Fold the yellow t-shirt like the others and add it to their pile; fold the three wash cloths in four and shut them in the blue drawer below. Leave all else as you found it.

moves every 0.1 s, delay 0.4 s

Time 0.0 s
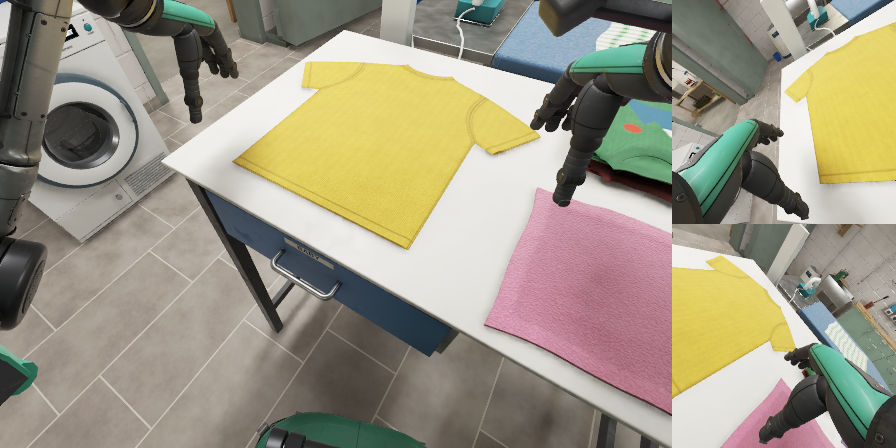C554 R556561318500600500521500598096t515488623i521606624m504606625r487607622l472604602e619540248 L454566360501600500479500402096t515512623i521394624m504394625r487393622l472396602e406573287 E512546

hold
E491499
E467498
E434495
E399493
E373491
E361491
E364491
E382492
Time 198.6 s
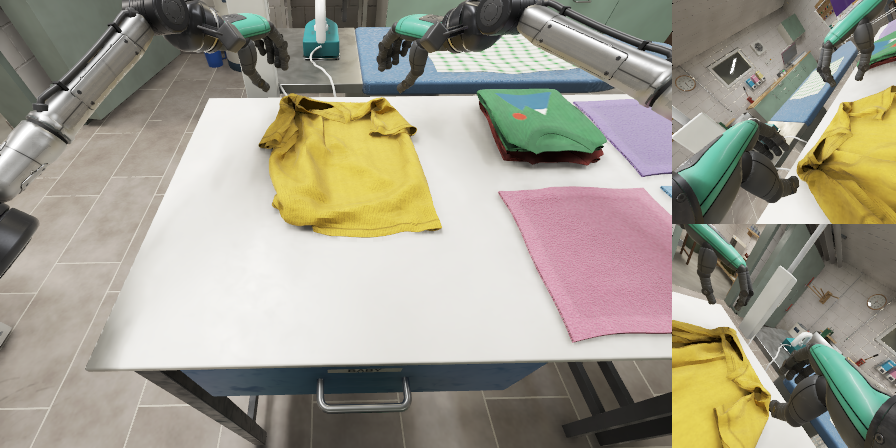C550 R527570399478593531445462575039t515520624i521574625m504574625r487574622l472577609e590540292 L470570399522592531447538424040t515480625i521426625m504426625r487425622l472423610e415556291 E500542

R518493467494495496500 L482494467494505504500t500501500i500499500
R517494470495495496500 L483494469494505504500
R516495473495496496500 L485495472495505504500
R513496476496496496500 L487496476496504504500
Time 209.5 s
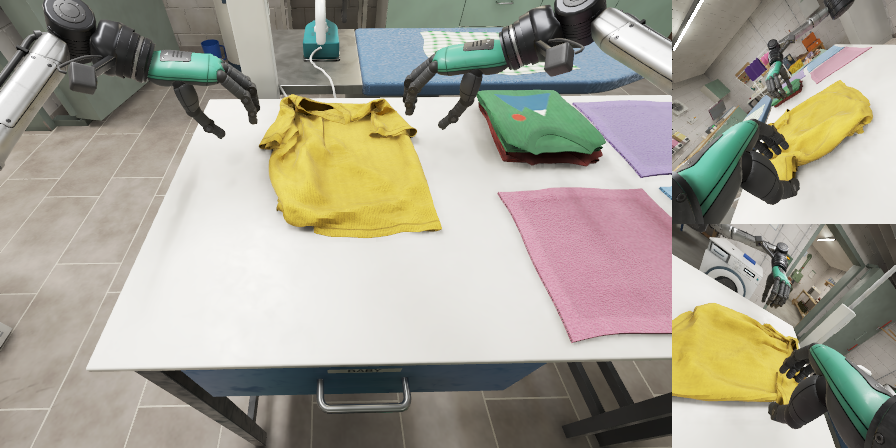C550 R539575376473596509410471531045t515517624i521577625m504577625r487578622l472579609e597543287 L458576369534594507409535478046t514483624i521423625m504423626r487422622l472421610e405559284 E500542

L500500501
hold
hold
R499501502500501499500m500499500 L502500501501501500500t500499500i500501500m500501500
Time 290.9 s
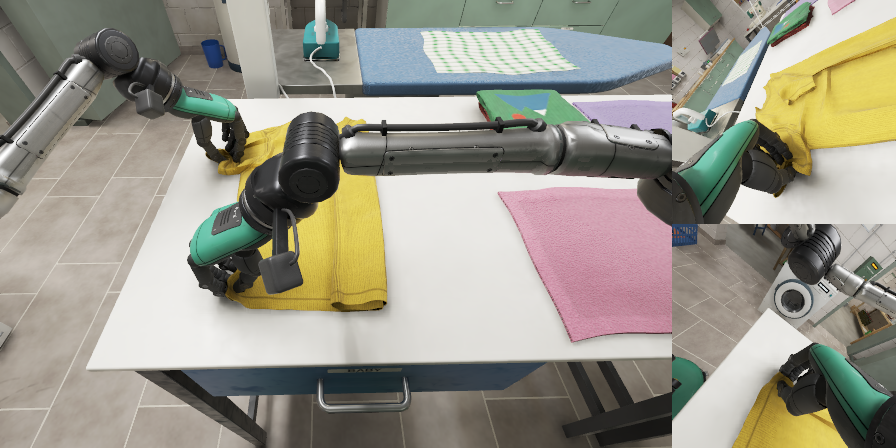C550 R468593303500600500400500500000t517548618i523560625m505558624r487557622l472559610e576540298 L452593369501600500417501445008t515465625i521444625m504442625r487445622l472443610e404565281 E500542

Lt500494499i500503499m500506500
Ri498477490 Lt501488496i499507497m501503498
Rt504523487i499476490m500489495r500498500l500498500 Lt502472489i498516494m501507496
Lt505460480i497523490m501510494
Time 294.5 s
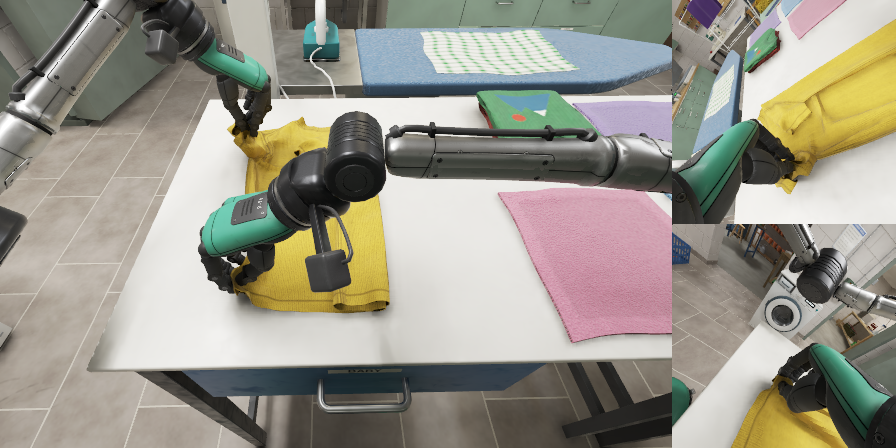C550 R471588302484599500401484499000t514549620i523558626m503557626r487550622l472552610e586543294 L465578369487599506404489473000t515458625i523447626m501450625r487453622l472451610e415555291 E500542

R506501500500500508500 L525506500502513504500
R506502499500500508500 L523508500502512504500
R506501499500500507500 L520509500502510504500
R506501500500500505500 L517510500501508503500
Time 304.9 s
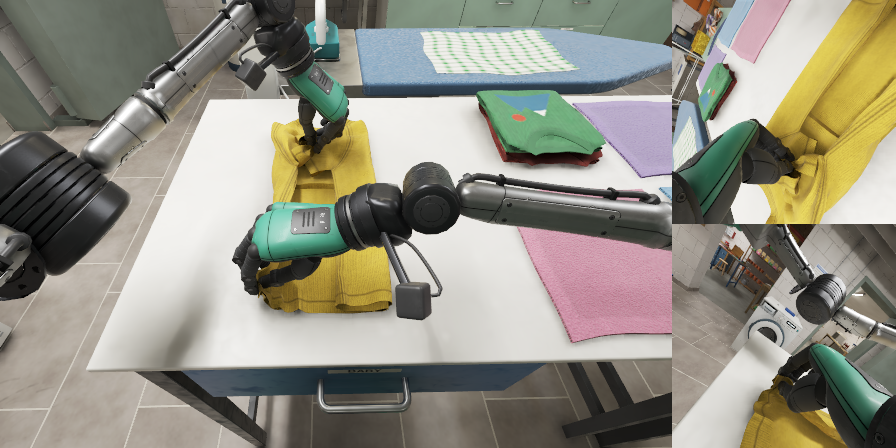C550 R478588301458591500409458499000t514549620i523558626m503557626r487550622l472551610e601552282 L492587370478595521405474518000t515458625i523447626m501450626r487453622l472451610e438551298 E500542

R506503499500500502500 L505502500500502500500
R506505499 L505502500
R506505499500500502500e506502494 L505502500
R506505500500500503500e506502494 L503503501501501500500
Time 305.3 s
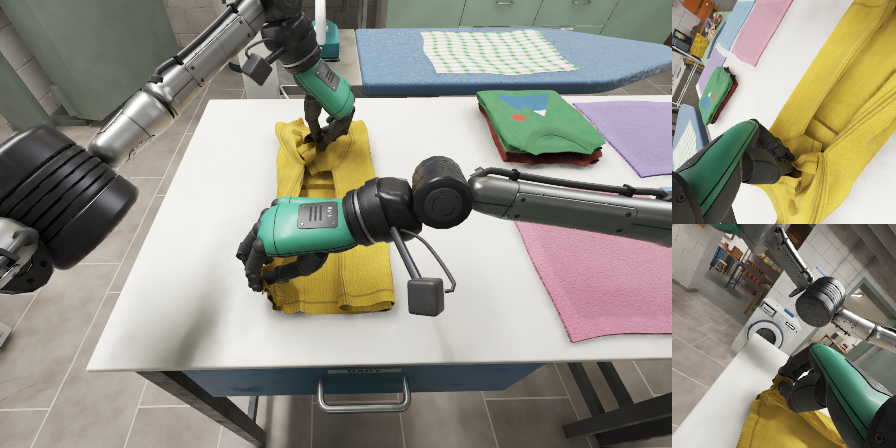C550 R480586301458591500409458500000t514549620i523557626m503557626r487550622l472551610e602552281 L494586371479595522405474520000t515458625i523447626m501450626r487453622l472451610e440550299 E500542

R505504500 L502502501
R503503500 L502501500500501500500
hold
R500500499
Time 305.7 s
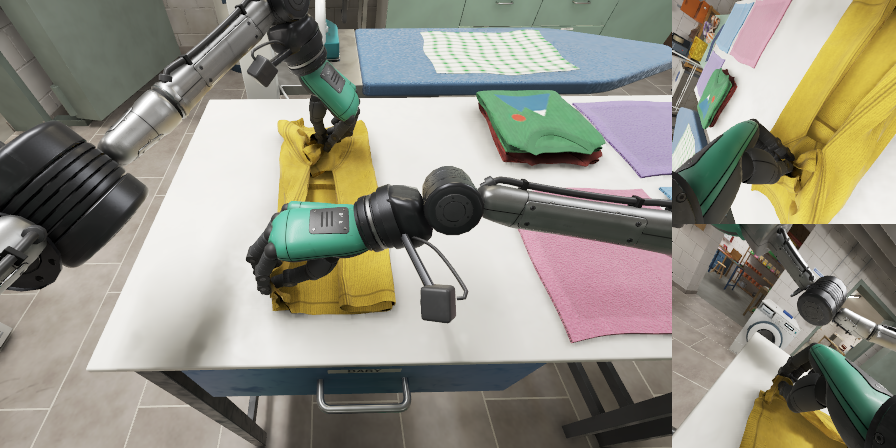C550 R482588301455590500410455499000t514549620i523557626m503557626r487550622l472551610e605553278 L496587371479595522406474521000t515458625i523447626m501450626r487453622l472451610e442550299 E500542

hold
R500500499500500501500
hold
hold
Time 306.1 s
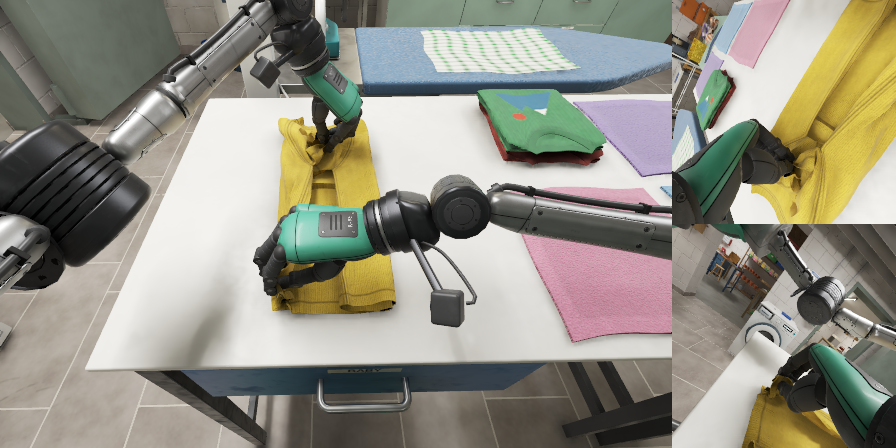C550 R483589301454589500411454500000t514549620i523557626m503557626r487550622l472551610e606553277 L497587371479595523406474522000t515457625i523447626m501450626r487453622l472451610e443550299 E500542

R500499500
hold
hold
hold
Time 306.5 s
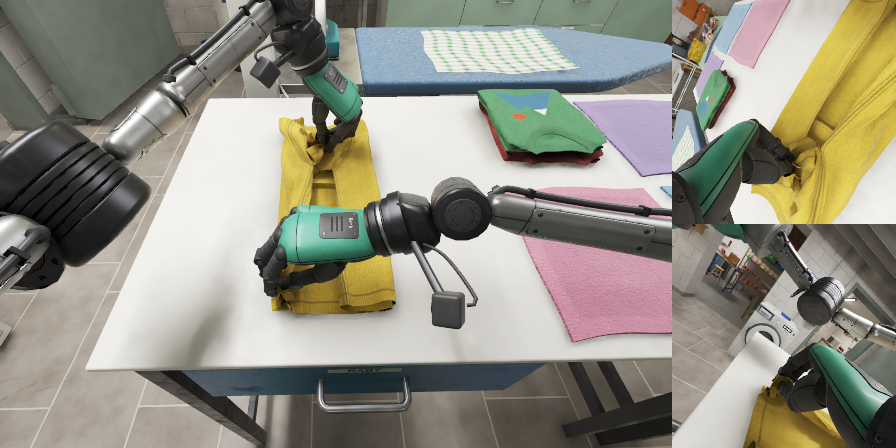C550 R483589300453588500412453500000t514549620i523557626m503557626r487550622l472551610e606553276 L497587371479595523406474522000t515457625i523447626m501450626r487453622l472451610e443550299 E500542

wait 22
R501500500500500499500 L501500500
R502500500500500498500t504518491i497481492m501490495r500501500l500502500 L503500500500500499500t505466483i496522490m503509495r500499500
R504499500500500498500t502500500i498494497m501499498r500508500l500507500 L505499501499500498500t502486494i498509496m502502498r500494500l500495500
R505499499500500497500t501489504i498499499m501500499l500505499 L506499501499500497500t501498498i498503498m502500499r500495500l500496500
R506499499500500496500t501480505i498506499m501506499r500511500l500511500 L508499501499500497500t500507500i498494500m502494500r500491500l500489500
R507500500500500496500i499502499m500502499r500504500l500506500 L509500501499499497500t500503500i498501499m502498500r500498500l500497500
R508499500500500496500t500486502i500507500m500506500r500507500l500508500 L510499501498499497500t500508500i499496498m502492500r500494500l501494500
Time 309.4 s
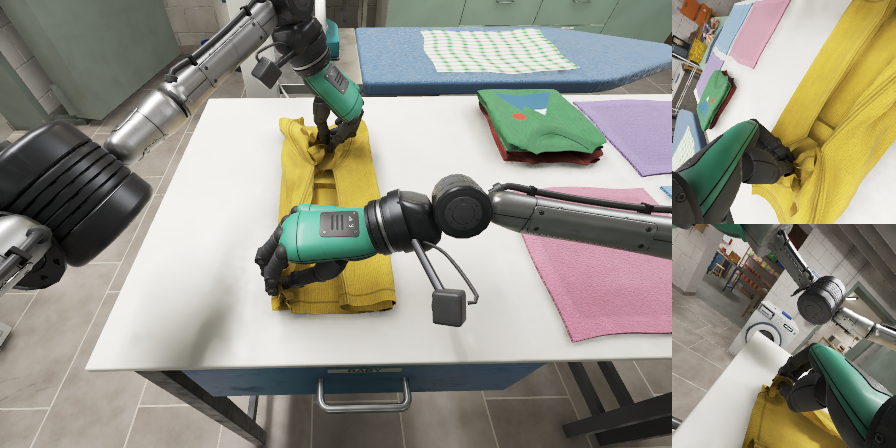C550 R484589301454589500411454500000t514549620i523558626m503557626r487551622l472553610e606553276 L497587371480595523406475523000t515457625i523447627m502449626r487452622l472450610e443550299 E500542

R509499500500500495500t500497500i500502500m500502500r500503500l500503500 L510499501498498497500t500503500i500499499m500497500r500498500l501498500
R510499500500500495500t500495499i500507500m500507500r500507500l500508500 L510498501498498497500t500507500i500493500m500493500r500492500l500494500
R511498500500500494500t500500499i500502500m500502500r500502500l500503500 L508498502497497497500t500502500i500497501m499498500r500496500l500497500
R514494501500501493500t500494500i500507500m500507500r500507500l500507500 L506494502497496497500t500507500i500493500m500493500r501492500l500493500
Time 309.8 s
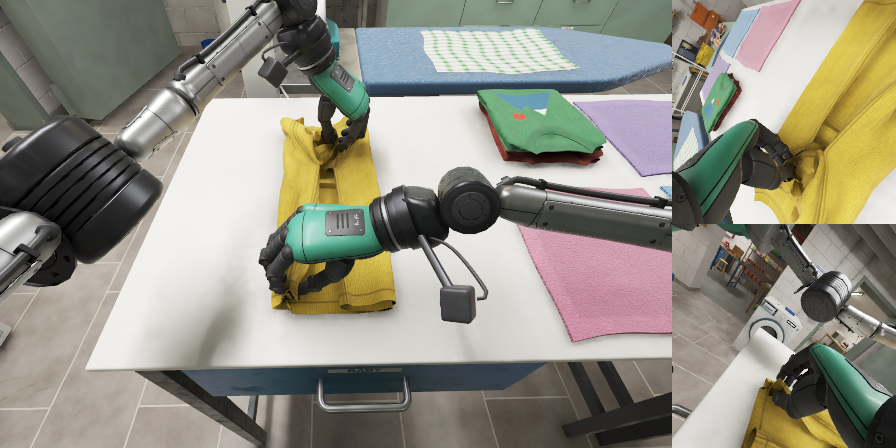C550 R487589301459591500409459500015t515531625i521561625m504561625r487561622l472563609e607551276 L501587372484597521405480522002t515462624i521444626m504445626r487445622l472442610e446549299 E500542

R517489503500503493500t500497500i500503500m500503500r500503500l500503500 L504490502497495496500t500502500i500498500m500498500r501498500l500497500
R521483505500505492500t500494500i500506500m500506500r500506500l500506500 L503484503497493495500t500507500i500493500m500494500r500494500l500493500
R523478507500507491500t500497500i500502500m500502500r500502500l500502500 L502481503496492495500t500502500i500498500m500499500r500498500l500498500
R523476507499508490500t500496500i500504500m500504500r500504499l500504500 L502479503497492495500t500507500i500493500m500494500r500493500l500493499
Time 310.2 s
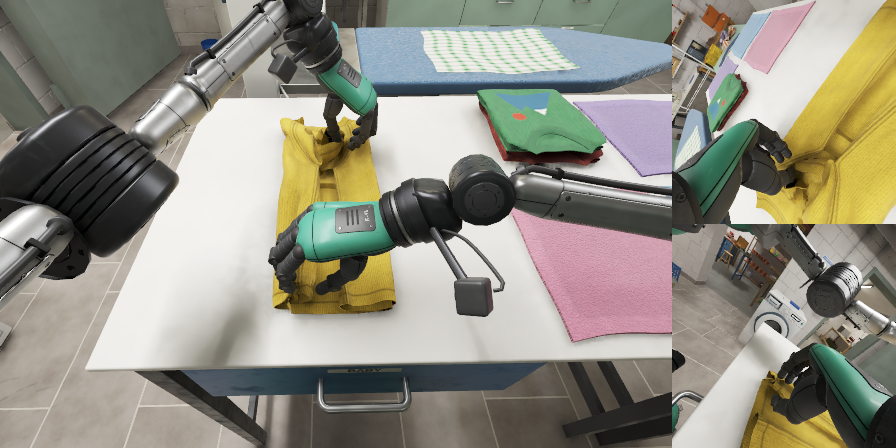C550 R491588301466594499406466500025t515527624i521567625m504567625r487567622l472569609e609549275 L505587372488598516403484520014t515468624i521439626m504439625r487438622l472437610e450547299 E500542

R521477507499508491500 L502479503497493496500t501501500i500499500m500498500r500498500l500498499
R516481506499507493500t500497500i500503500m500503500r500503500l500503500 L501483503498494497500t501506500i500494500m500493500r500494500l500494500
R511486504499505496500 L501488502498496497500t500507500i500494500m500493500r500494500l500494500
R506493502 L499495501l500494500
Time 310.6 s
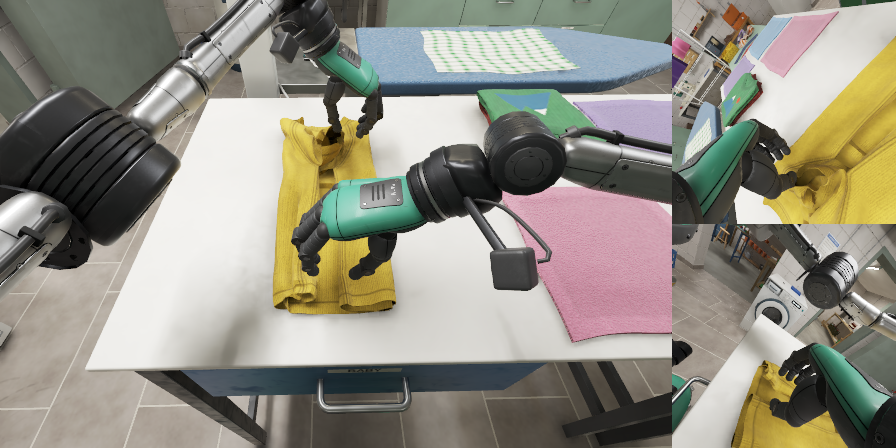C550 R501581303477597502403477508036t515522624i521572625m504572625r487573622l472575609e613543272 L506580373493599510401492510025t514473624i521433625m504434625r488433622l472431610e452543300 E500542

R502497501500500499500 L499498500500499500500
hold
hold
hold
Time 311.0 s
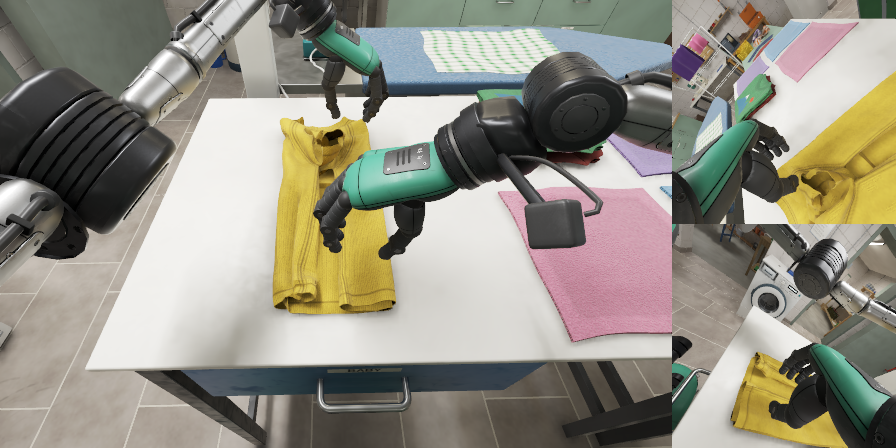C550 R507574305486599502402486517042t515519624i521576625m504576625r487576622l472578609e615537270 L507574374497600507400497503039t515480624i521426626m504426626r488425622l472424609e452540300 E500542

R501500501500501500500 L495500500500501501500i500499500r500499500
R502500503t500499500i500501500m500501500r500501500l500501500e499496500 L488501501500501502500t500501500i500498500m500499500l500499500
R503500506500502499500 L480503502500501504500r500499500
R504499509500503499500 L476504503500502506500t500502500m500498500r500498500l500498500
R506498512500503499500 L477505503500502506500i500499500
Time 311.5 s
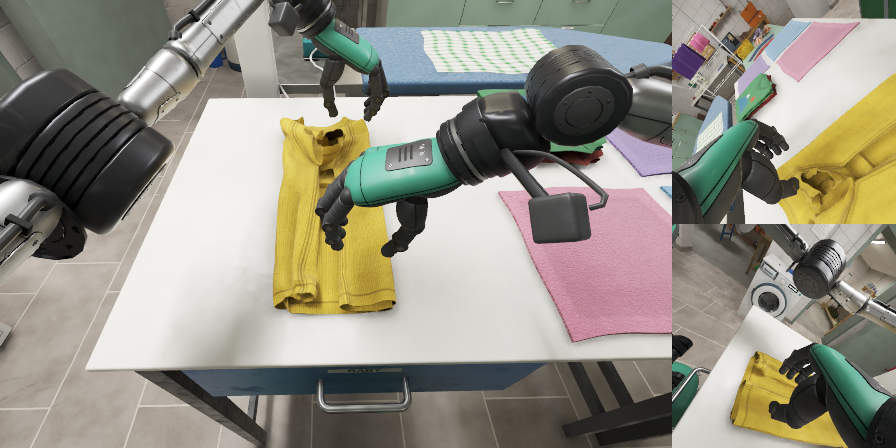C550 R507574305486599502402486516042t515518624i521576625m504576625r487576622l472578609e615537270 L507574374496600507400496503043t515482624i521425626m504424626r488424622l472422609e452540300 E500542

R508498514500504499500t500499500r500501500l500501500 L483505502500502505500
R510498516500505499500 L491508501500502504500
R511498518500506499500 L497510501501501503500
R511497520500506498500 L500514500501501503500
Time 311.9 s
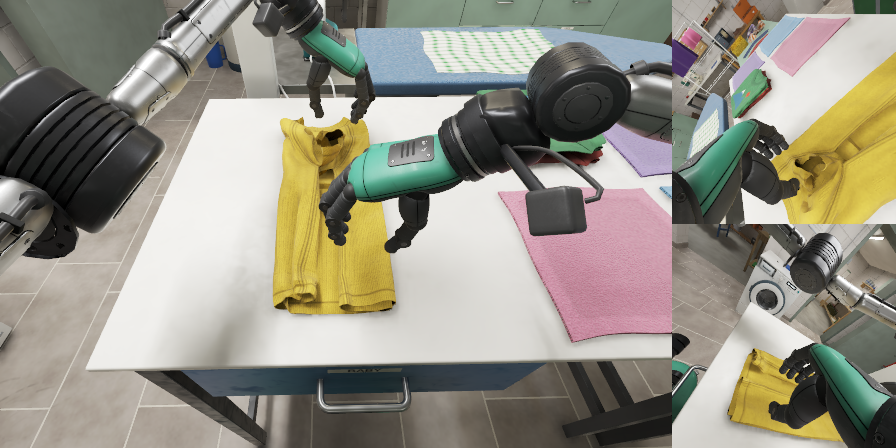C550 R509574308487599502403487519044t515518624i521576625m504577625r487577622l472579609e615536270 L499575375491599507401491505045t515483624i521423626m504423626r488423622l472420609e450540300 E500542

R512497522499507498500t500499500i500501500m500501500 L500516500
R512497523499507498500 L500514500
R513498524500507498500 L500510500500500501500t500497500i500503500m500503500r500503500l500503500
R514497525500507498500 L500505500t501495500m500502500r500507500l500506500
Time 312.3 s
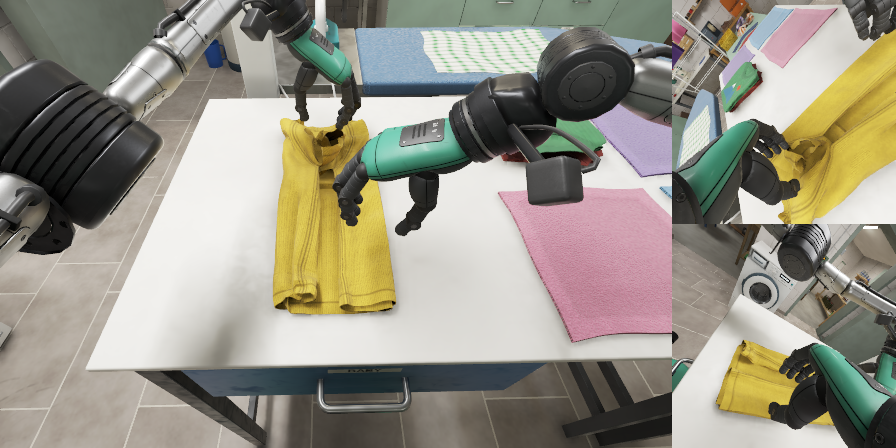C550 R512573314489599503404488526044t515517624i521576625m504577625r487577622l472579609e615536270 L494579376486599508401485507047t515484624i521422626m504422626r488421622l472420609e450539300 E500542

R515497525500508498500r501501500l500501500 Lt501485498i500507499m500504499l500506500
R514497525499508498500e497495504 L501500500t500496500i500504500m500505500
R514497525499508498500t500499500i500501500m500501500r500501500e496494505 L502500500t500497500i500505500m500508500r500506500l500505500
R514497525499508498500 Lt500499501i500504500m500505500r500506500l500505500
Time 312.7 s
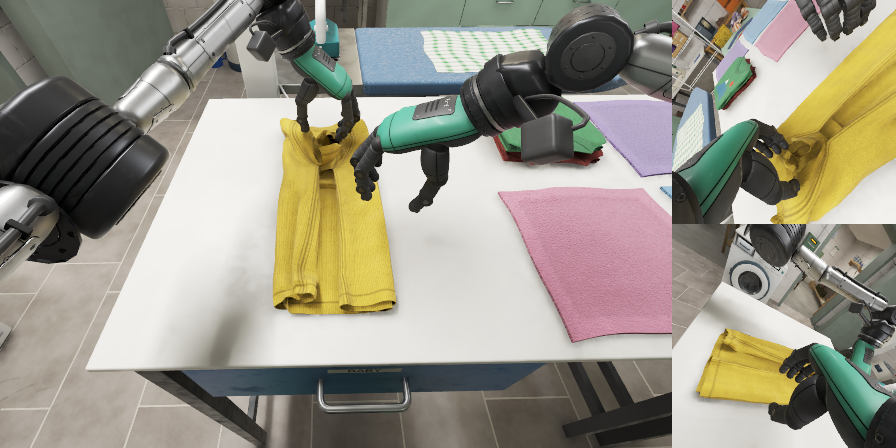C550 R518572324492600503407491535046t515516624i521577625m504577625r487577622l472579609e615535270 L494584376484598508402483507046t515484624i521423626m504422626r488422622l472420609e450542300 E500542

R514498525500507498500 L502500500t500495500i500507500m500505500r500506500l500505500
R513497524500507498500 Lt500497500i500505500m500505500r500506500l500505500
R512497523500507498500t501499500i500501500m500501500r500501500l500501500 L502499499t500496500i500504500m500505500r500506500l500505500
R511497521499507498500 L502499499t500497500i500505500m500505500r500506500l500505500
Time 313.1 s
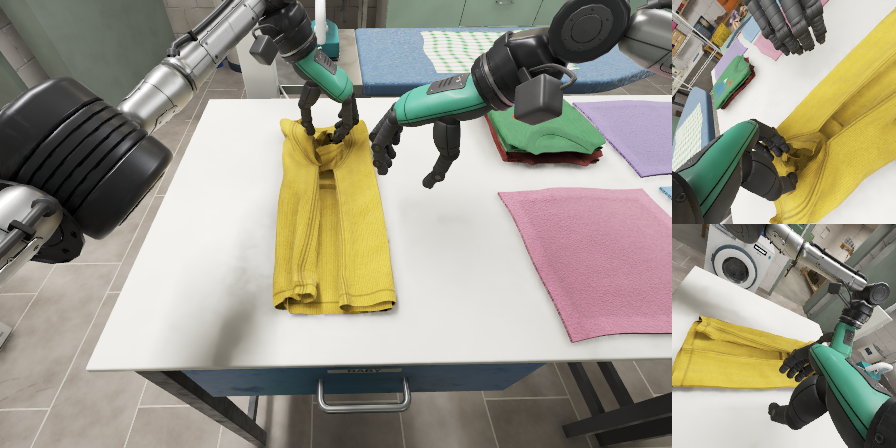C550 R524571335495600502411494545046t514516624i521578625m504578625r488578622l472580609e613534272 L495585376483598509402483507032t515475624i521429625m504429625r488429622l472427609e451542300 E500542

R511498519499506499500 Lt500496500m500505500r500506499l501505500
R510498517500505499500 Lt500496500i500505500m500505500r500506499l501505500
R509498515500504499500t500499500i500501500r500501500l500501500 Lt500496500i500505500m500505500r500506500l500505500
R507498513500504499500 Lt500496500i500505500m500505500l500505500
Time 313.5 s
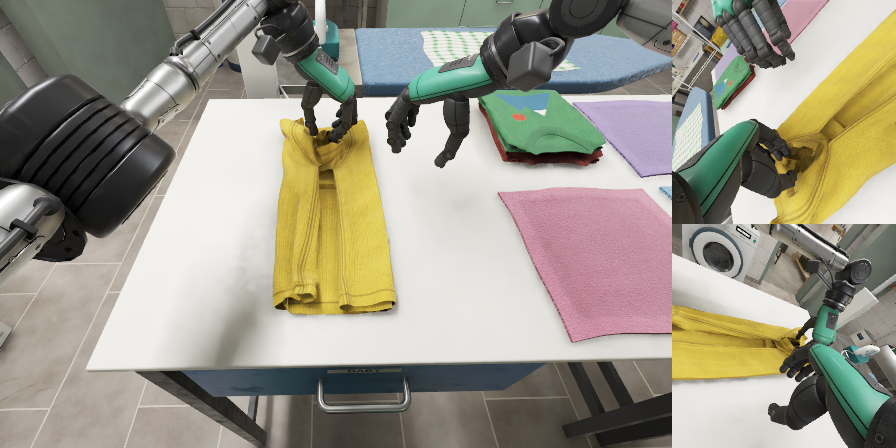C550 R529570345497600501416497554048t515515624i521578625m504579625r487579622l472581610e611533274 L495585376483598509402483507021t515471624i521436625m504435625r488438622l472434609e451541300 E500542

R505498511500503499500 Lt500496500i500505500m500505500r500505500l500505500
R504499507500502499500 Lt499496500i500506500m500505500r500506500l500505500
R502499504 L500500500t499495500i500506500m500506500l500505500
R502499502500501500500 Lt500495500i500506499m500506500r500503500l500505500
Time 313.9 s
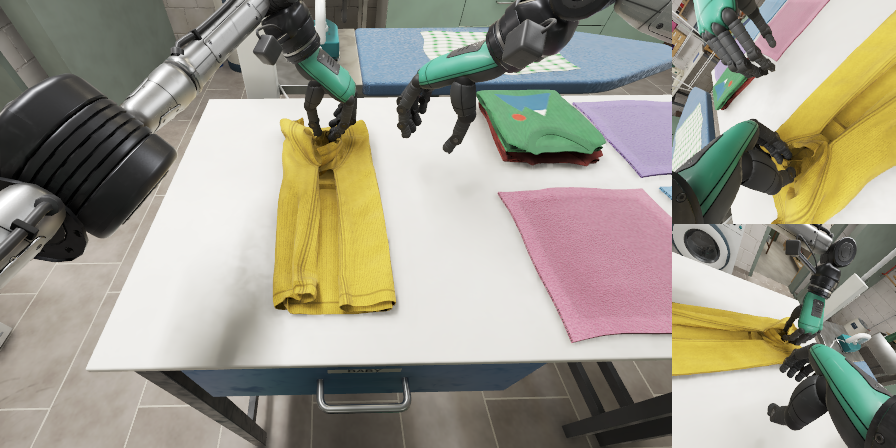C550 R534570352499600500420499561049t515515624i521579625m504579625r487579622l472581610e610533277 L496585376483598509402483507010t515467624i521442625m504442625r488445621l473440609e452541300 E500542

Lt500494499i500506498m500506499l500505500
Lt500493499
Lt501489497i499506498
Lt503475490i498513495m501507496
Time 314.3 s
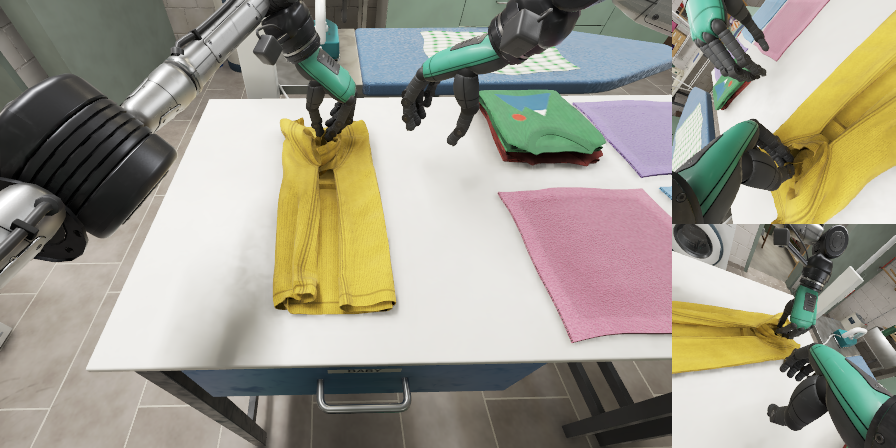C550 R535569355500600500422500563050t515514624i521580625m504579625r487580622l472582610e608533278 L496585376483598508402483507000t515463625i521447626m504448626r487452622l472447609e452541300 E500542

Lt505462480i498521490m501511493
Lt506459477i498523489m501513493
hold
hold
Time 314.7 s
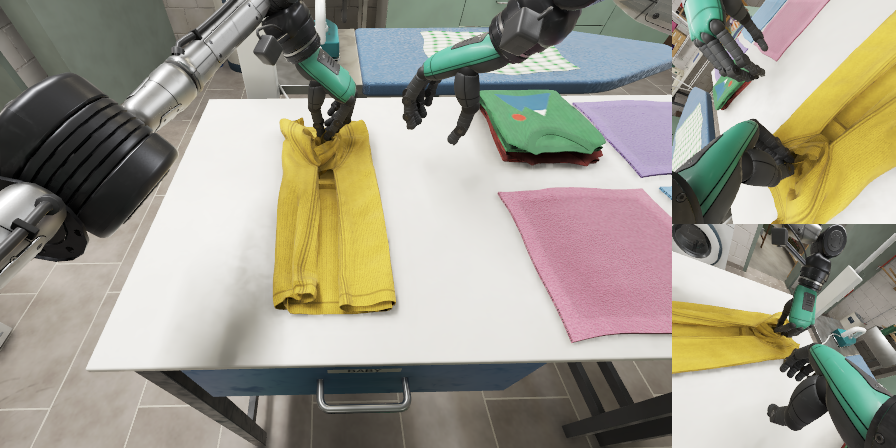C550 R536569356500600500423500564050t515514624i521580625m504579625r487580622l472582610e608533278 L496585376483598509402483507000t515461625i521449626m504451626r487453622l472451609e452541300 E500542

hold
hold
hold
hold
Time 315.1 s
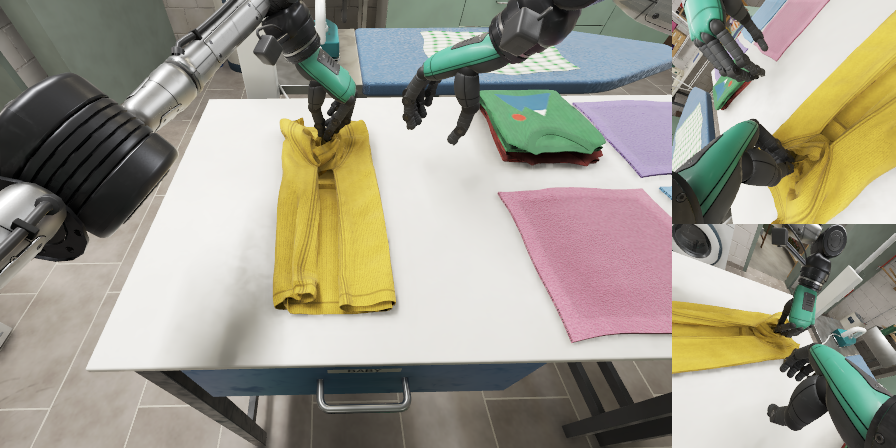C550 R536569356500600500423500564050t515514624i521580625m504579625r487580622l472582610e608533278 L496585376483598509402483507000t515459625i521451625m505451626r487453622l472452609e452541300 E500542

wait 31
L502500500
L505500500500500499500
L508499501500500498500
L510499502499499497500
L511499502499499497500
R500500500 L511500501500499497500
L510501501501500497500
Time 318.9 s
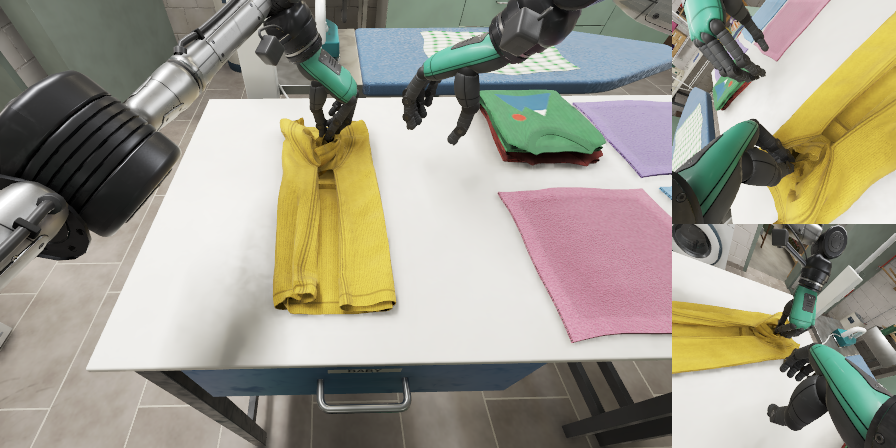C550 R536569356500600500423500564050t515514624i521580625m504579625r487580622l472582610e609533278 L497585376484598508402483507000t516459625i522451625m506451626r487453622l472452609e453540300 E500542

L509502501501500497500
L509503501502500497500
L509505502502500497500e503502499
L507505502502500497500e500504501
